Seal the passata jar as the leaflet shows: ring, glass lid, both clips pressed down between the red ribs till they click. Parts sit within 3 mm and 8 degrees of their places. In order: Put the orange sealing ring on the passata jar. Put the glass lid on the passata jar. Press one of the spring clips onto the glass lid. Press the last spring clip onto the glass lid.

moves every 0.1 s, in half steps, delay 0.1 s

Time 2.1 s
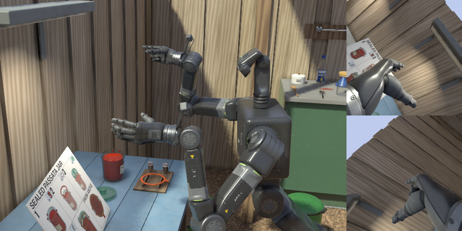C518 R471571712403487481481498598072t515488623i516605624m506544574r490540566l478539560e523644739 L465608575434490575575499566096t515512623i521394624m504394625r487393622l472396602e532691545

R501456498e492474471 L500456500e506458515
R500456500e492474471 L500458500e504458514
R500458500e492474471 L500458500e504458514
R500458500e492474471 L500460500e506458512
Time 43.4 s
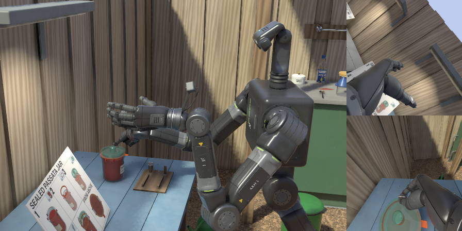C518 R439676683427566516524504597000t517536625i517550625m506545563r490543556l478542551e539669672 L468585540432490572573498569096t515512623i521394624m504394625r487393622l472396602e538666522

R502520501t499513495i501490496
hold
hold
R501506498t500516494i502488495
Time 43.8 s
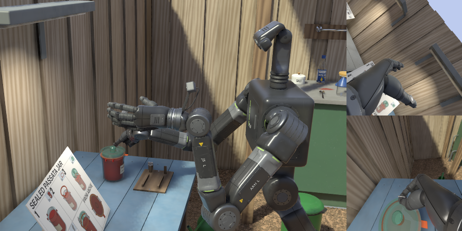C518 R439676684426566516524504597000t517536624i517549625m506545563r490543556l478542551e539669673 L468585540432490572573498569096t515512623i521394624m504394625r487393622l472396602e538666522

R501496498m500500501
R501496498t500506499i501496499m500500501
Rt501499500i500501500m500500499
Rt501498500m500500499
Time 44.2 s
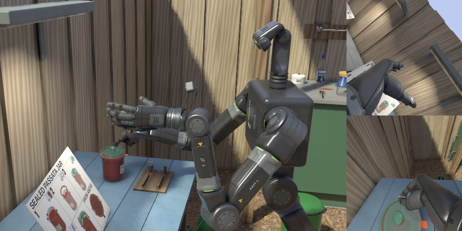C518 R439676683427567516524504597000t516536624i517550625m506545563r490543556l478542551e538669673 L467585540432490572573498569096t515512623i521394624m504394625r487393622l472396602e538666522

R503498500t501497500i500501500
Rt500497500i499502501
Rt500494500i499507501m500499502r500499501l500499501
Rt499494500i498515500m500499506r500499504
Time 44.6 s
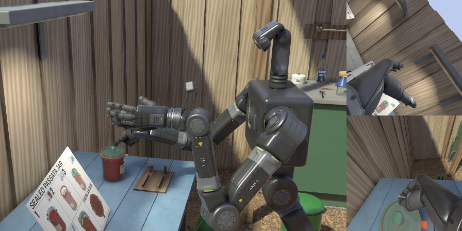C518 R439676684427567516524504597001t517533624i517552626m506545562r490543556l478542551e538669673 L467585540432490572573498569096t515512623i521394624m504394625r487393622l472396602e538666522

Rt499497500i498515499l501498505
Rt499501500i499511498r500499507l501499504
R503494502t499503500i500501500m500498504l501498504
R505470504500498500500t499504500i500496501m500499504r500499505l501498503
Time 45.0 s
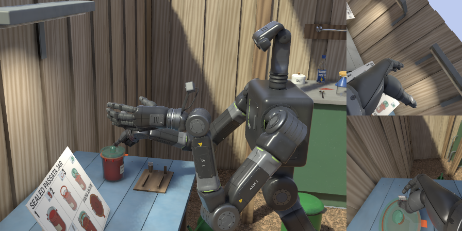C518 R439676683427567516524504597011t516528624i515565625m506544568r490541561l479540555e538669673 L467585540432490572573498569096t515512623i521394624m504394625r487393622l472396602e538666522

R508448503503490500500m500499504r500500502l501499503
R518446506504470498500r500500502
R529462508507452495500m500501502e545512572
R537480511508440493500l500501501e563512588
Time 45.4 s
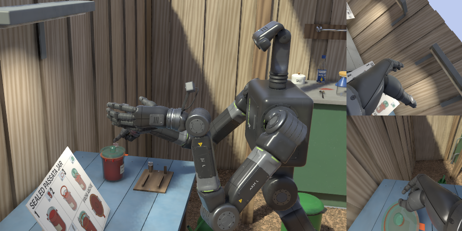C518 R441668684427568508512502599005t515532624i515562626m506543573r490540566l479538558e542670680 L467585540432490572573498569096t515512623i521394624m504394625r487393622l472396602e538666522

R537488511511436493500e568506592
R535494510511434493500m500500501e570498591
R535496507511434493500e569486593
R535496507509436495500e568474592
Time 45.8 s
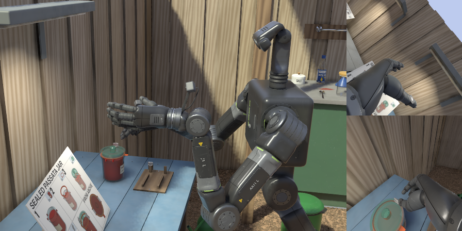C518 R447666685431571485475496597005t515532624i515562626m506543574r490540566l479539559e551670693 L467585540432490572573498569096t515512623i521394624m504394625r487393622l472396602e538666522

R535496507509436495500e563462591
R534496509509436495500
R532496508511436493500
R531498506511436493500
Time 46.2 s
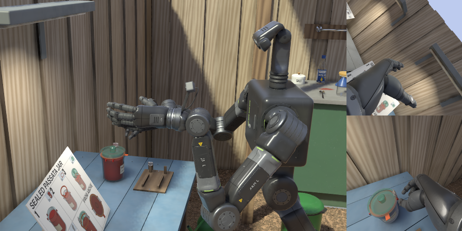C518 R454666685446575463436492577005t515532624i515562626m507543574r490540566l479539559e564664711 L467585540432490572573498569096t515512623i521394624m504394625r487393622l472396602e538666522

R528500507509436492500
R526502505509436495500
R526504505508436496500
R525506504510436497500
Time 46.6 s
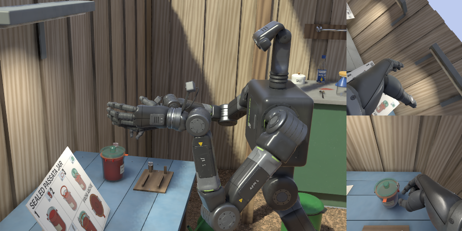C518 R461667686471581449408491537005t515532624i515562626m507543574r490540566l479539559e571648727 L467585540432490572573498569096t515512623i521394624m504394625r487393622l472396602e538666522

R523506506510438497500
R520508503510436497500
R519510502508436499500
R518514499510436500500
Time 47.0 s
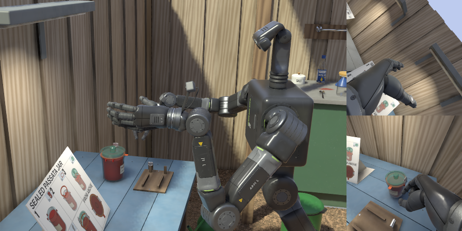C518 R466669687496585448401491495005t515532624i515562626m507543574r490540566l479539559e567644728 L467585540432490572573498569096t515512623i521394624m504394625r487393622l472396602e538666522

R520518498510436503500
R518520496510436503500
R517522495509434505500
R514524496509434505500
